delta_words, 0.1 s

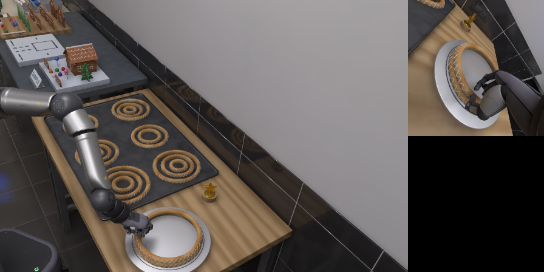R -126 987 772, 0 100 0, 99 0 11, 5, tips 15 28 90, 16 53 91, 5 38 53, -9 36 47. Base. Camera 1022, 5 60 80, 100 -9 0

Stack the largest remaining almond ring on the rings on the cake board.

R left 1 up 14 tipaway 0 open 6t499495500i499504500m500499506r500499504 B500500500
